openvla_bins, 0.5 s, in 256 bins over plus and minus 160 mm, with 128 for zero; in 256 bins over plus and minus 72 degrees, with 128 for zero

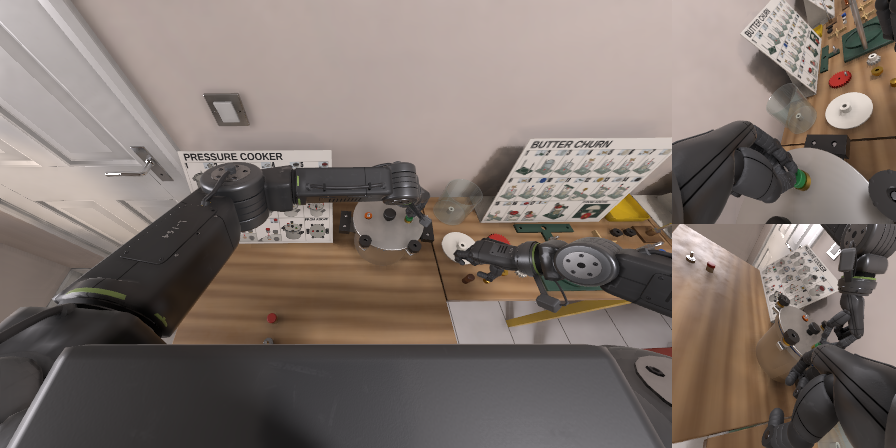R 315 107 528, 0 53 85, -77 -54 33, 18, tips 14 18 90, 14 61 91, 5 37 62, -8 34 55, -18 33 50. L 203 -28 608, 0 53 85, -76 55 -34, 0, tips 13 -36 102, 20 -45 105, 5 -45 104, -8 -33 52, -17 -33 47. Base. Head 0 58. Camera 678, 0 -53 -85

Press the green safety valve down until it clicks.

128 128 128 128 128 128 58 128 128 128 128 128 128 128 128 128 128 128 128 128 128 128 127 133 135 128 128 128 8 128 128 128 128 128 128 128 128 128 128 128 129 128 128 129 128 128 128 128 128
